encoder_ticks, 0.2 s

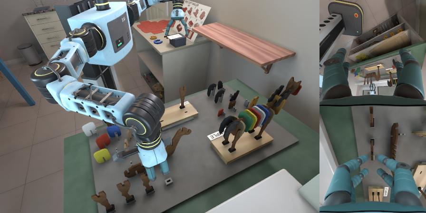R joints 90 74 -87 67 89 -92 -138, 470 -562 964, 0 0 -100, -65 76 0, 20, tips 19 -18 131, 19 18 132, -19 18 131, -19 -18 131. L joints 94 100 -80 128 -62 86 37, 340 303 1036, 6 -42 -91, 99 14 0, 112, tips 19 66 131, 19 -66 131, -19 -66 131, -19 66 131. Torso joints 683. Base. Camera 583 -768 1419, -26 68 -68, 95 29 -7
3073,2895,1054,2806,3059,997,476,20,19,-18,131,19,18,132,-19,18,131,-19,-18,131,3114,3186,1134,3499,1337,3024,2475,112,19,66,131,19,-66,131,-19,-66,131,-19,66,131,683,0,0,2048

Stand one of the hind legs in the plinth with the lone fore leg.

3060,2895,1052,2807,3063,1011,475,20,19,-17,131,19,18,132,-19,18,131,-19,-18,131,3114,3186,1134,3499,1337,3024,2474,112,19,66,131,19,-66,131,-19,-66,131,-19,66,131,683,0,0,2048
